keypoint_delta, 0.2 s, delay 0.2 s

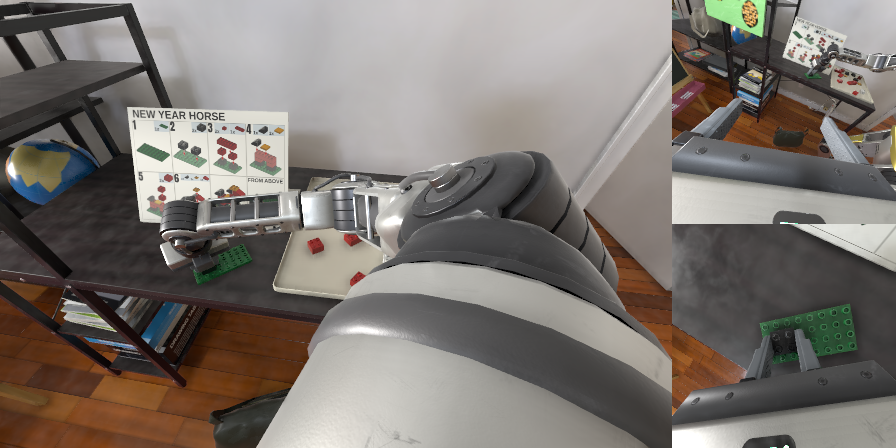R -300 497 409, -23 91 34, 83 0 56, 30. L -436 248 -303, -9 33 94, 99 -4 11, 110. Base. Head -62 43. Camera 524, 0 68 74, 100 0 0

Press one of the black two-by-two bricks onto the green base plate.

R499500500489501491516500509 L499500501500500500500500500 B500500500
